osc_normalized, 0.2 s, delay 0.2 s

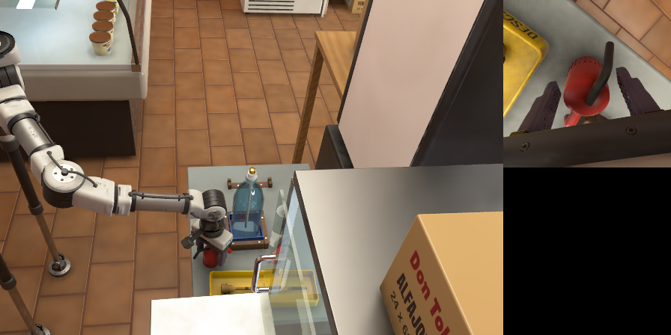R 807 -250 36, 0 0 -100, -81 58 0, 68. Camera 810 -1041 1196, 8 70 -71, 100 -2 8

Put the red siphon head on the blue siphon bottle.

[0.000, 0.000, 0.000, 0.000, 0.000, 0.000, 0.49]
